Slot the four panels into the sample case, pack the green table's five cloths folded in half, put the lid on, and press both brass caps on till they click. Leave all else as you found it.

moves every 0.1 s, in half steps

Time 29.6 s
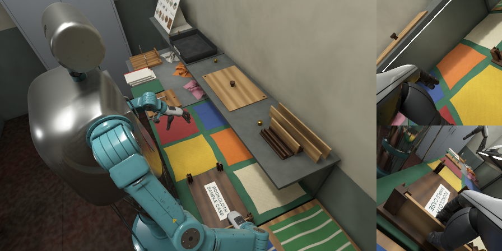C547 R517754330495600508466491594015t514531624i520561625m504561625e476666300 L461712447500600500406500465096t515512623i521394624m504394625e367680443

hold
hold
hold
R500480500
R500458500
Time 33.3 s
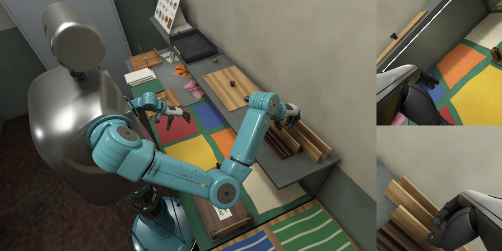C547 R570662387511599504592488537016t515531624i521562625m504562625e503650323 L461712447500600500406500465096t515512623i521394624m504394625e367680443

R519506509
hold
hold
hold
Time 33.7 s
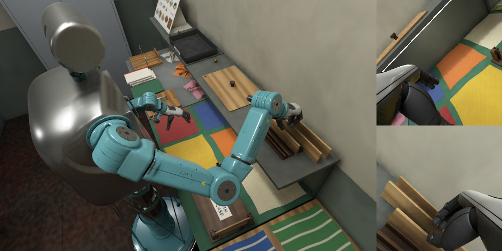C547 R572663388511599504592488537016t515531624i521562625m504562625e504649325 L461712447500600500406500465096t515512623i521394624m504394625e367680443

hold
hold
R500508500
R500518500
R500526500
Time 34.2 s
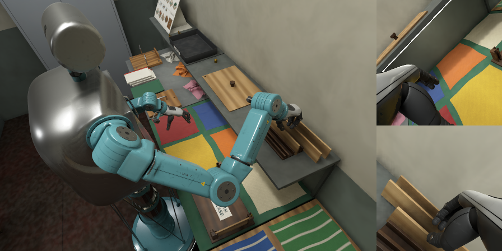C547 R572665388511599505592488537016t515531624i521562625m504562625e503650324 L461712447500600500406500465096t515512623i521394624m504394625e367680443

R500532500
R500534500
R500532500
R500526500
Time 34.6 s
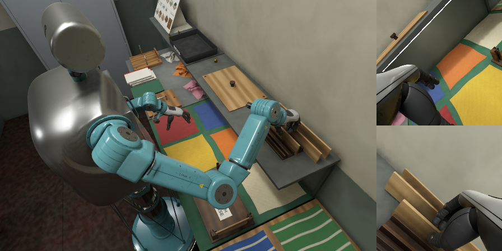C547 R572671388511599505592488537016t515531624i521562625m504562625e501653324 L461712447500600500406500465096t515512623i521394624m504394625e367680443

R500520500
hold
R500504500
hold
hold
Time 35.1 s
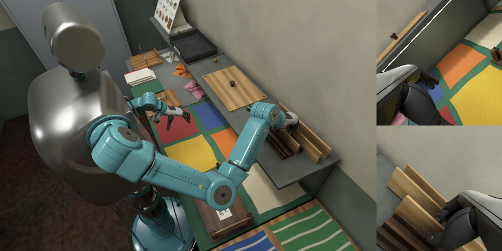C547 R572674388511599505592488537016t515531624i521562625m504562625e501654324 L461712447500600500406500465096t515512623i521394624m504394625e367680443

R501500502t500505500i500495500m500495500
R503500503
Rt500505500i500494500m500495500
Rt500505500i500494500m500495500
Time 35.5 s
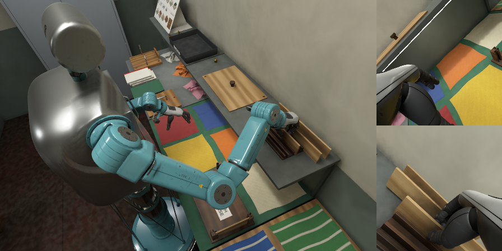C547 R572674388511599505592488537006t515536624i521557626m504557625e501654324 L461712447500600500406500465096t515512623i521394624m504394625e367680443

Rt500504500i500494500m500495500
Rt500501500i500494500m500495500
Rt500506498i500495498m500498499
Rt502518493i499489495m500496497
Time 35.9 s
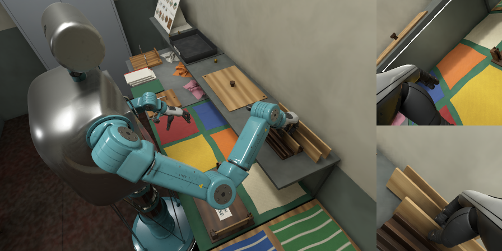C547 R572674388511599505592488537002t515536625i521553626m504554626e501654324 L461712447500600500406500465096t515512623i521394624m504394625e367680443

Rt503528488i499484492m501494496
Rt503529486i499482491m501492495
Rt503528487i498481491m501491496
hold
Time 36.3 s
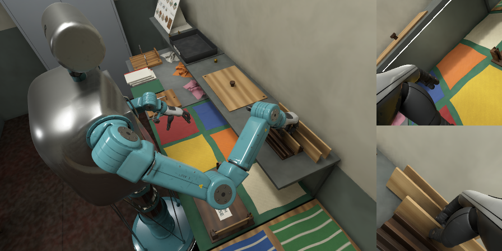C547 R572674388511599505592488537000t515538624i520553626m505554625e501654324 L461712447500600500406500465096t515512623i521394624m504394625e367680443

hold
R500494500
R500488500
R500480500
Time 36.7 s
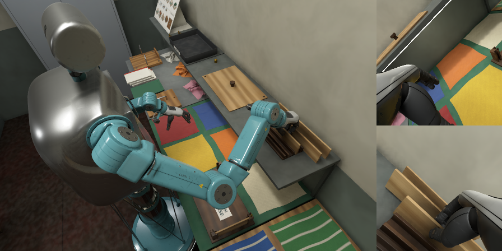C547 R572673388511599504592488537000t515538624i520553626m505554625e501653324 L461712447500600500406500465096t515512623i521394624m504394625e367680443

R500472500
R500464500
R500460500
R497458499
